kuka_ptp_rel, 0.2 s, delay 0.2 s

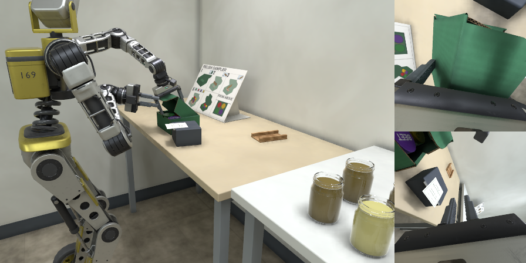R joints 22 11 -74 126 -65 -115 -27, 373 -94 982, 88 -45 -18, 16 -7 98, 20. L joints 103 18 -120 94 80 -59 -10, 515 60 912, 34 0 -94, -94 0 -34, 110. Torso joints 420. Base. Camera -40 -1206 1250, 46 83 -32, 88 -48 0

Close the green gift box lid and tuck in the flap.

R: PTP_REL {A1 -0.04, A2 0.04, A3 -0.07, A4 0.05, A5 -0.08, A6 -0.03, A7 0.03}
L: PTP_REL {A1 0.96, A2 0.80, A3 1.61, A4 0.91, A5 3.98, A6 -2.32, A7 -1.61}
